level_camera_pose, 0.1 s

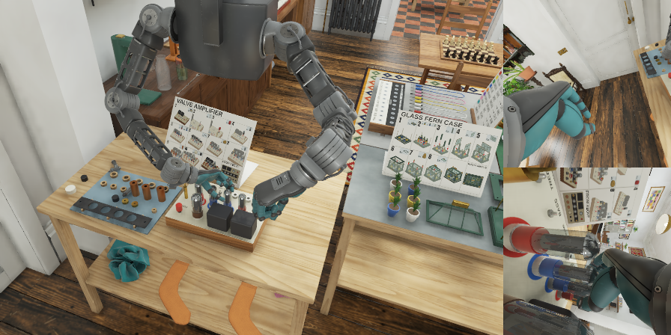R -69 981 1034, 71 56 -42, 52 -1 86, 38, tips 15 20 124, 24 73 125, 6 74 125, -10 40 66. L 55 647 611, -5 100 0, 98 5 18, 4, tips 15 -33 124, 16 -61 125, 7 -43 74, -10 -40 66. Base. Camera 1936, 2 63 77, 100 -3 0
R483745508571556458552499586038t500500500i500500500m500500500r500500500 L514662403495600500598505518004t500500500i500500500m500500500r500500500 B500500500

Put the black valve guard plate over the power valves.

R483742508 L514662403495600500598505518005i499501500
